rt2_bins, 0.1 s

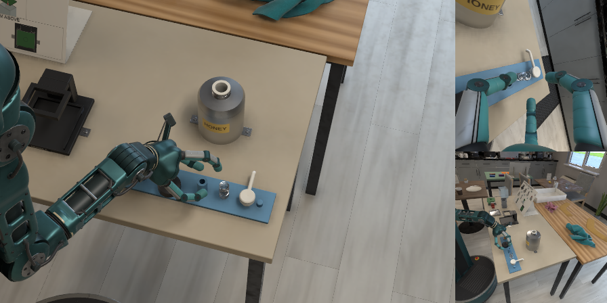R 458 56 862, 71 -32 -63, -8 -92 39, 57, tips 0 -37 153, 32 18 152, -32 19 152. Base. Camera 39 -687 2275, 29 46 -84, 85 -52 1

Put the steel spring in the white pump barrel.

0 133 124 124 128 128 128 157 128 128 128 128 128 128 128 128 128 128 128 128
